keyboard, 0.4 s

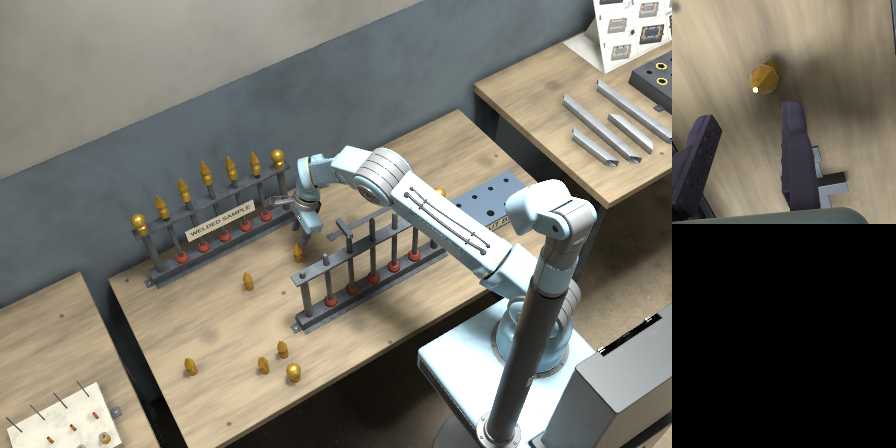R -185 1451 1118, -31 94 -16, -44 0 90, 43. Base. Camera 1562, -4 79 61, 100 6 0

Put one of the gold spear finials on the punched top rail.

> a9 f12
